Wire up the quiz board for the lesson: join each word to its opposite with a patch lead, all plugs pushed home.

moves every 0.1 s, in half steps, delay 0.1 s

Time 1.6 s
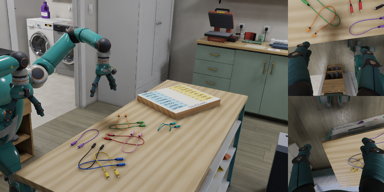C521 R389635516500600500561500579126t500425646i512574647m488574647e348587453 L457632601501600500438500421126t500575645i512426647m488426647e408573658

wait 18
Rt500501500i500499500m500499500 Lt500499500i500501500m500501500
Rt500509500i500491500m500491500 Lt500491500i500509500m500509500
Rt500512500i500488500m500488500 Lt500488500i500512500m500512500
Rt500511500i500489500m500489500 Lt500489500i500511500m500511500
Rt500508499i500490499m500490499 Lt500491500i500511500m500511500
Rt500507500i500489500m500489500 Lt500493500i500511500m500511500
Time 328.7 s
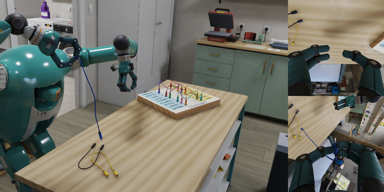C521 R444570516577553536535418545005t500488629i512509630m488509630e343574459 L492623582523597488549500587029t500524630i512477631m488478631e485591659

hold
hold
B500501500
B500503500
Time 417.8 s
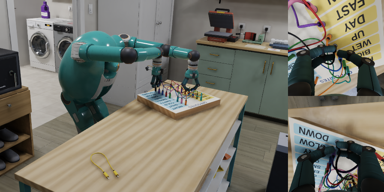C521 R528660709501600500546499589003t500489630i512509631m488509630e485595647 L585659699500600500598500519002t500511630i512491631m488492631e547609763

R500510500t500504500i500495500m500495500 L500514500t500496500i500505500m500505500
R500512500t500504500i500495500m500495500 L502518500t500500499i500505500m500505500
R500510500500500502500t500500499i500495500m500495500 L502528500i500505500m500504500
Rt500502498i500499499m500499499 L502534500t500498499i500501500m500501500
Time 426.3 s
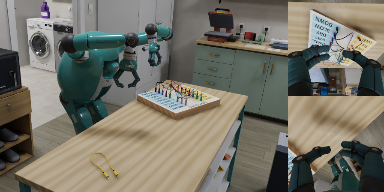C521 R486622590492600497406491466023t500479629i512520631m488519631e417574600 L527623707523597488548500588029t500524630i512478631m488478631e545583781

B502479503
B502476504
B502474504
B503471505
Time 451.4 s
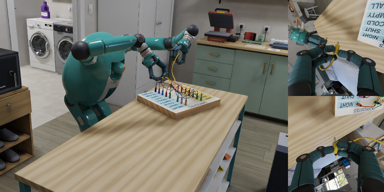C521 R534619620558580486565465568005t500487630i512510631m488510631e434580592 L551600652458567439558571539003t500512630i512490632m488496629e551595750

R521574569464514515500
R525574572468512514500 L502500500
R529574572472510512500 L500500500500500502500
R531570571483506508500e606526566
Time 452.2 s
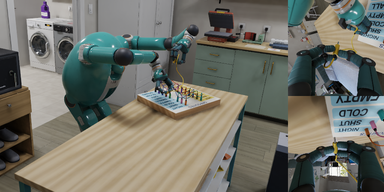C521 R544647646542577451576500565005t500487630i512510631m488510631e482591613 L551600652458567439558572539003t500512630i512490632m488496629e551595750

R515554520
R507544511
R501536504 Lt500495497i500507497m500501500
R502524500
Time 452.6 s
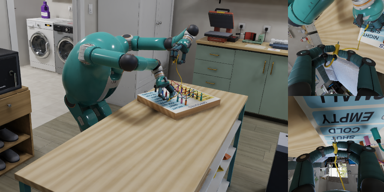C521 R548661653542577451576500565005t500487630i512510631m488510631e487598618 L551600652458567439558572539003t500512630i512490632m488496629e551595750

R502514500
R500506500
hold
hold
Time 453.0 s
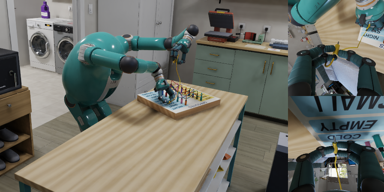C521 R548664653542577451576500565005t500487630i512510631m488510631e487601618 L551600652458567439558572539003t500512630i512490632m488496629e551595750

Rt500512493i500489494m500490494
Rt500504498i500496498m500496498
Rt500499500i500501500m500501500
Rt500498500i500502500m500502500
Rt500496500i500504500m500504500
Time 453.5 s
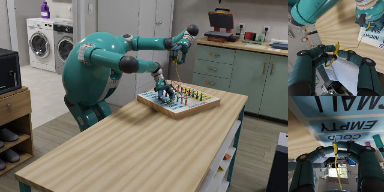C521 R548664653542577451576500565006t500487630i512510631m488510631e487601618 L551600652458567439558572539003t500512630i512490632m488496629e551595750

Rt500495500i500505500m500505500
Rt500490500i500512500m500511500
hold
Rt500495499
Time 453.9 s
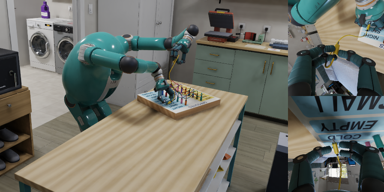C521 R548664653542577451576500565021t500479630i512517631m488517631e487601618 L551600652458567439558572539003t500512630i512490632m488496629e551595750

hold
hold
hold
Ri500500499
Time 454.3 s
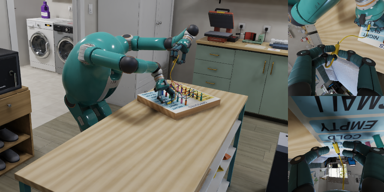C521 R548664653542577451576500565029t500476629i512523631m488522631e487601618 L551600652458567439558572539002t500512630i512490632m488496629e551595750

hold
L500498500
R498498502505500505500 L496488497
R497496504511500510500 L493476493
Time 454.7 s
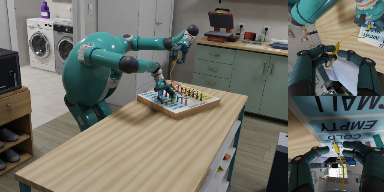C521 R548664653542577451576500565029t500476629i512523630m488522631e487601618 L551600652458567439558572539002t500512630i512490632m488496629e551595750

R495494505516500514500 L491470491
R493492505520502517500 L491470493
R493492507522500517500e489488489 L491470493
R493492509522500519500 L493474493
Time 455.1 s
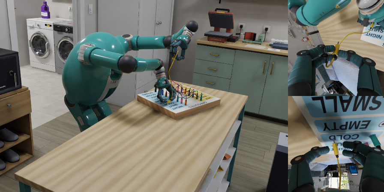C521 R547663654532587462576500565029t500476629i512523630m488522631e486600616 L549593651458567439558572539002t500512630i512490632m488496629e550591747

R495492505520500517500 L495484495
R496496503518500515500
R496498503513500512500
R497496504509500507500
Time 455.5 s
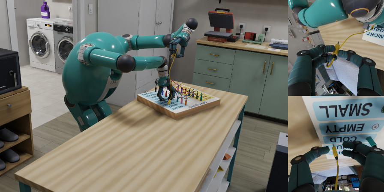C521 R545662656522594474576500565029t500476629i512523630m488522631e484598614 L548590650458567439558572539002t500512630i512490632m488496629e549589746

hold
hold
hold
hold
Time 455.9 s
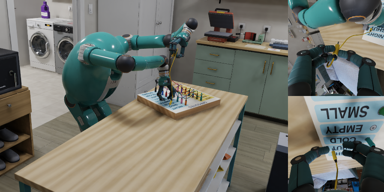C521 R545662656519596478576500565029t500476629i512523630m488522631e483598613 L548590650458567439558572539002t500512630i512490632m488496629e549589746

hold
R505500493496502503500
R510502483489504505500
R515502476483506504500
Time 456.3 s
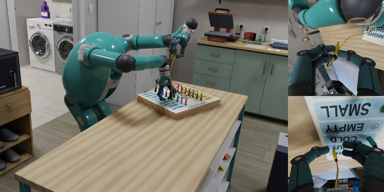C521 R545662655518595476576501565029t500476629i512523630m488522631e484598614 L548590650458567439558572539002t500512630i512490632m488496629e549589746

R518502472481506506500
R518500474481506506500
R515502478483504504500
R513500481486504502500
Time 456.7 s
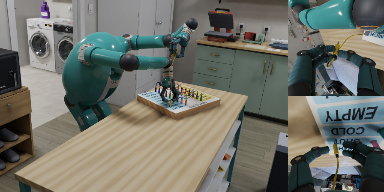C521 R549662649513592462579514560029t500476629i512523630m488522631e488598619 L548590650458567439558572539002t500512630i512490632m488496629e549589746

R508500485490504503500
hold
hold
R500500500
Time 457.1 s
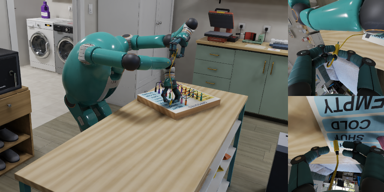C521 R550662647511589456580518557029t500476629i512523630m488522631e490598621 L548590650458567439558572539002t500512630i512490632m488496629e549589746

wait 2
R500502500t500505500i500495500m500495500
R502504500
Rm500495500
Rt500503500i500495500m500495500
Rt500502500i500495500m500495500
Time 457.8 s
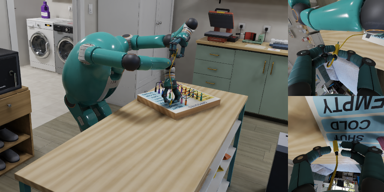C521 R551663647511589457580518557022t500480629i512519630m488519631e490598621 L548590650458567439558572539002t500512630i512490632m488496629e549589746

Rt500502500m500495500
Rt500503500i500495500m500495500
Rt500504500i500495500m500495500
Rt500504500i500495500m500495500
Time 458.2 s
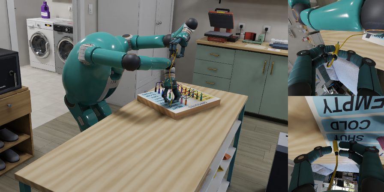C521 R551663647511589457580518557013t500483630i512514630m488513631e490598621 L548590650458567439558572539002t500512630i512490632m488496629e549589746

Rt500504500i500495500m500495500
Rt500504500i500495500m500495500
Rt500501499i500499499m500499499
Rt500502497i500497497m500499498
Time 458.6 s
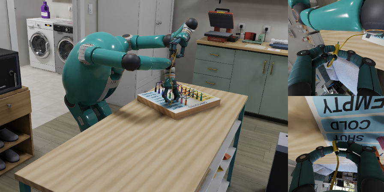C521 R551663647511589457580518557005t500486630i512510631m488508631e490598621 L548590650458567439558572539002t500512630i512490632m488496629e549589746

Rt500505496i500495496m500498497
Rm500497498
Rt500506497i500494497m500496499
R498498500t500503499i500496499m500499501
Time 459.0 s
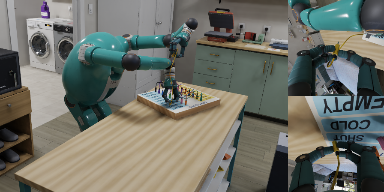C521 R551663647511589457580518557004t500487629i512510631m488505629e490598621 L548590650458567439558572539002t500512630i512490632m488496629e549589746

R496488501i500495498 L502500502
R491474505t500504498i500494497 L506498503500500498500
R476462511i500493497m500499499 L517494510
R457452519t500505498e487466488 L529492522501500496500
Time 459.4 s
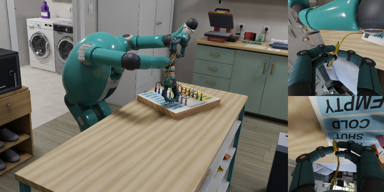C521 R550660647511589457580518558003t500487629i512510631m488504629e489597621 L549590650458567439558572539002t500512630i512490632m488496629e549589746

R440442526e482454485 L547490539501502492500
R427438533e479438489 L560492552501502490500
R423430534t500505497i500492496m500498499e476416497 L567498569502502488500
R425424536t500506497i500492495 L570508582502504484500
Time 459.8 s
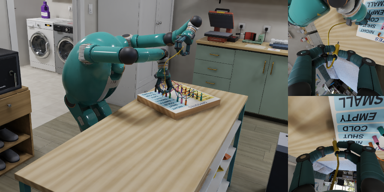C521 R538648652512589457580518558002t500488630i512510631m488504629e486587618 L558588658461569439562569538002t500512630i512490632m488496629e550586749

R432414539i500491495e472406512 L565514591503504480500
R440410539502498500500m500498499e467396522 L556526594503504478500
R456398541506494499500t500507497e461404521 L547532599503506478500
R476396541510488499500e466434514 L539540600503506478500
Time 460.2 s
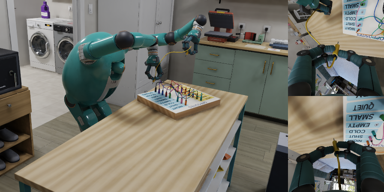C521 R523630660512589457579517558002t500488630i512510631m488503629e479567620 L572592677469575441572559538002t500512630i512490632m488496629e553587763

R517408539512482498500e484462514 L528550596505506478500e505528598
R556430536513478494500 L516558595505508478500e499528601
R585474529513476492500t500505497m500500501 L504566593505508478500
R596520521513474490500m500501501 L490574588505506478500
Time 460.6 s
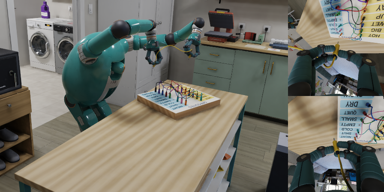C521 R525611669520592466572510569001t500488630i512510632m488502628e475557623 L579602698480581445582544535002t500512630i512490632m488496629e555593784

R593554512516472488500t500506496i500492496m500499499 L480580576505506480500
R582574507514472488500t500507496i500491496m500498499 L471586567504506482500
R566590503512474485500 L464590556504506484500
R556600501512474485500m500498499 L459594547504506484500e461514580
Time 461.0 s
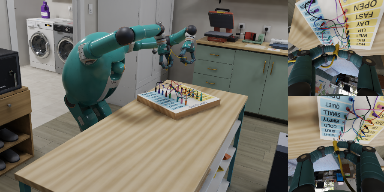C521 R545620673532593482557497582001t500488630i512511632m488502629e482567623 L576620715491585448590530533002t500512630i512490632m488496629e549601806

R542600500510476485500m500498499 L463594533504504488500
R530596500508480487500t500507495 L469592522503502494500
R518588498508484489500 L478584513
R512578500505488491500t500506496m500499500 L485572508
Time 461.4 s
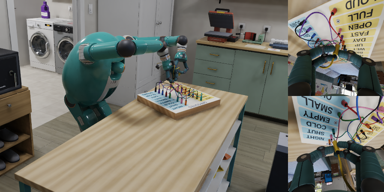C521 R555640673543590495541485590000t500488630i512511632m488501629e483581617 L568640723497587450593521531002t500512630i512490632m488496629e542605820

R506562499503492494500i500492496 L491556505
R502546500503494496500t500505497m500500501 L496542503
R502530500503496496500 L498526502500502498500
R500520500500498498500 L498514500
